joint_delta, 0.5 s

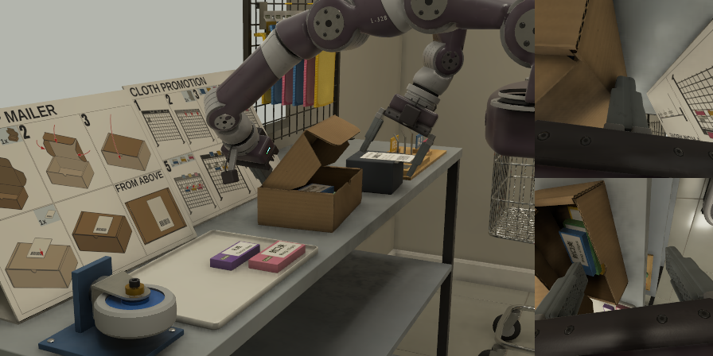R joints -15 -6 71 105 -24 -18 -59, 363 -81 115, 39 23 -89, -90 -10 -42, 94. L joints -2 76 14 42 -130 -63 54, 584 20 72, -7 -69 -72, 99 -12 2, 0. Torso joints 759. Base. Camera -54 1307 415, 43 -87 -23, -90 -44 0

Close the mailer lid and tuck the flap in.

R505518308607267430708478 L500502498498499499501500 B500500500
